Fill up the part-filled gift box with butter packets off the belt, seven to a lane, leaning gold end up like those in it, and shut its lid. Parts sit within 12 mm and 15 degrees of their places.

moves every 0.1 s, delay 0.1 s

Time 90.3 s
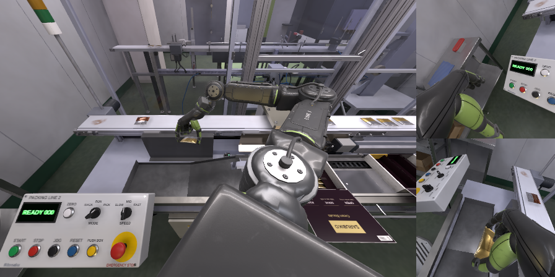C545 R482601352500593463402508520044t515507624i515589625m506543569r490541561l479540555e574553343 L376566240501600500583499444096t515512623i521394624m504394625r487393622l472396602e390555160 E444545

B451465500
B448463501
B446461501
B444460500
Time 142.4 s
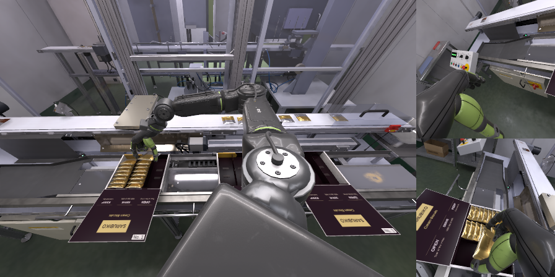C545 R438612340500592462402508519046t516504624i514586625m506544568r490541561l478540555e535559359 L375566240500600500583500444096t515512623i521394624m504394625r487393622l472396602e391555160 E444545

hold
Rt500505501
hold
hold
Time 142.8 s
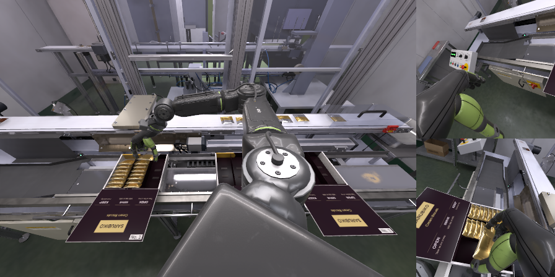C545 R438612340500592462402508519046t516504624i514586625m506544568r490541561l478540555e537559359 L376566240501600500583499444096t515512623i521394624m504394625r487393622l472396602e392555160 E444545

hold
hold
hold
hold
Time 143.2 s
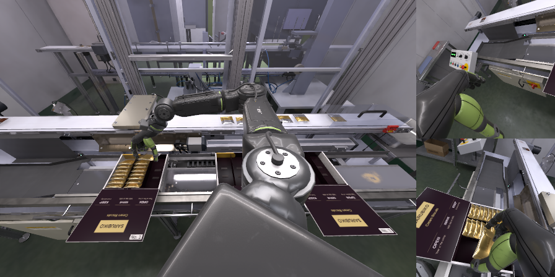C545 R438612340500592462402508519046t515504625i514586625m506544568r490541561l478540555e537559359 L376566240500600500583500444096t515512623i521394624m504394625r487393622l472396602e392555160 E444545

hold
R500510493497496502500t499505500i501496501
R499524486493491504500
R498540483483489506500
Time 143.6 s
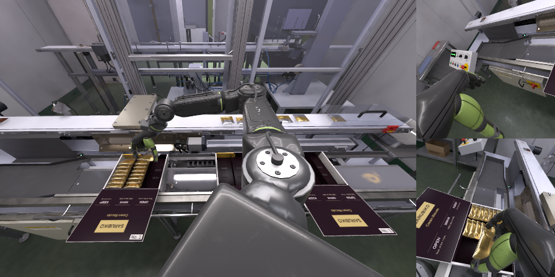C545 R438614339500592460402508517046t515504625i515587625m506544568r490541561l478540555e537560359 L376566240500600500583500444096t515512623i521394624m504394625r487393622l472396602e392555160 E444545

R498550483475490507500
R499545487475494506500
R501532492480497504500
R501515496488499502500
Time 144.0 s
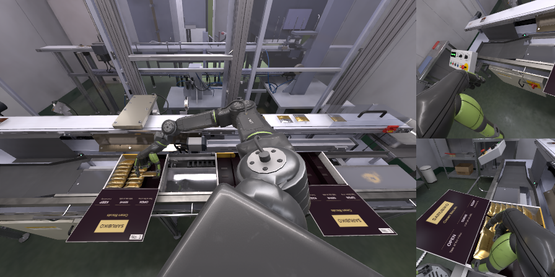C545 R437630332500578438400503502046t514505625i515587626m506544568r490541561l478540555e532575357 L376566240500600500583500444096t515512623i521394624m504394625r487393622l472396602e392555160 E444545

hold
hold
hold
R501504496501500500500
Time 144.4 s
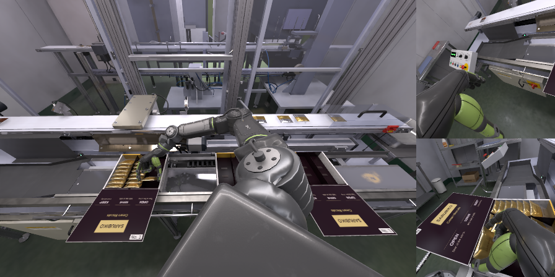C545 R437636330499568427400500501046t514505625i515587626m506544568r490541561l478540555e531580355 L376566240500600500583500444096t515512623i521394624m504394625r487393622l472396602e392555160 E444545

R502510494501499500500
R502512495
R501510498
R500506499t501504500i500495500
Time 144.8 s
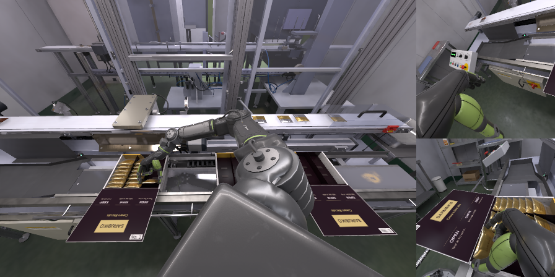C545 R438640328500569427400500500046t514505625i515587626m506544568r490541561l478540555e530582355 L376566240500600500583500444096t515512623i521394624m504394625r487393622l472396602e392555160 E444545

R500503499
R501501501
R501500503
R501499504
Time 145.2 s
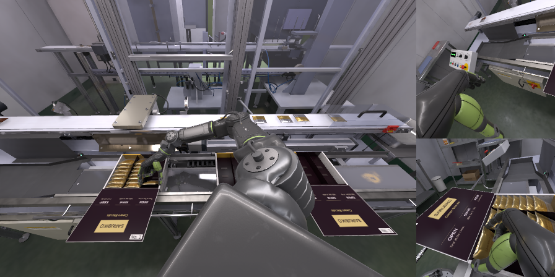C545 R437642328500569427400500500046t515504624i515587626m506544568r490541561l478540555e530583354 L376566240500600500583500444096t515512623i521394624m504394625r487393622l472396602e392555160 E444545

R501499503t500503500i500497500
R501499502t500501500i500499500
Rt500499500i500501500
Rt500497500i500503500
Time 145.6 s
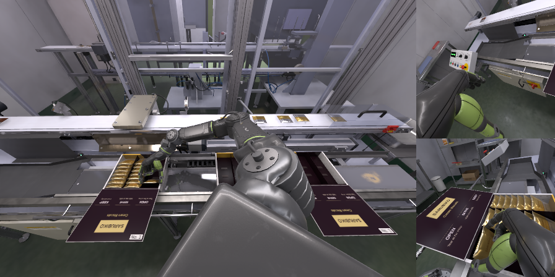C545 R438642330500569427400500500046t515504624i515587626m506544568r490541560l478540555e530583354 L376566240500600500583500444096t515512623i521394624m504394625r487393622l472396602e392555160 E444545

R500499499t500497500i500503500
hold
R501498499i500503500m500500502r500500502l500500502
R501493500m500500504e499493503
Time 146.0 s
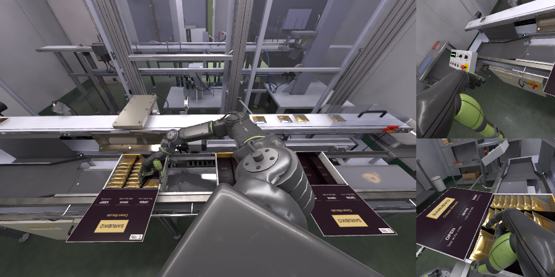C545 R437642330500569427400500500051t515501624i515590626m506544568r490541561l478540555e529583354 L376566240500600500583500444096t515512623i521394624m504394625r487393622l472396602e392555160 E444545

R501487501503501500500m500500504e502488505
R500477505514503498500m500500503r500500502l500500502
R500470509524505495500m500500502
R500470512523506495500r500500502
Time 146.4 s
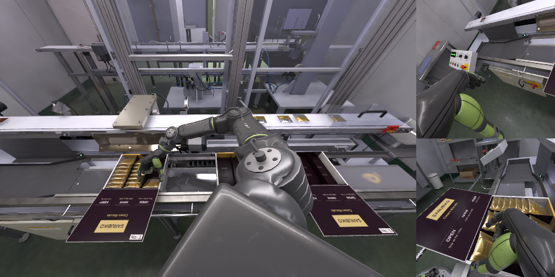C545 R438637331500575434400502502052t515501624i515592626m506544573r490541563l478540557e531577356 L376566240500600500583499444096t515512623i521394624m504394625r487393622l472396602e392555160 E444545

R500477512517507496500r500500502l501500501
R500487508509505498500
Rr500499501l501500501
hold
